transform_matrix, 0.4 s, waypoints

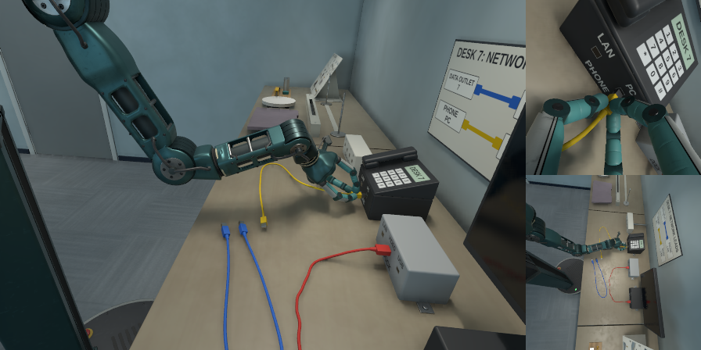R 595 -284 54, 62 -53 -57, -36 -84 40, 7, tips 0 -16 151, 3 2 151, -13 8 152. Base. Camera -3 -665 434, 55 70 -46, 80 -60 3
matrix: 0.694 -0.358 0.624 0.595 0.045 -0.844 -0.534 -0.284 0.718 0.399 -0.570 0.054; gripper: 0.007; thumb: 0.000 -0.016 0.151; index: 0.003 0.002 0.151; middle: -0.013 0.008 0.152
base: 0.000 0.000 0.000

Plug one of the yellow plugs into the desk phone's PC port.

matrix: 0.695 -0.357 0.624 0.600 0.045 -0.845 -0.533 -0.289 0.718 0.398 -0.571 0.055; gripper: 0.000; thumb: -0.001 -0.010 0.148; index: 0.004 0.001 0.151; middle: -0.007 0.001 0.148
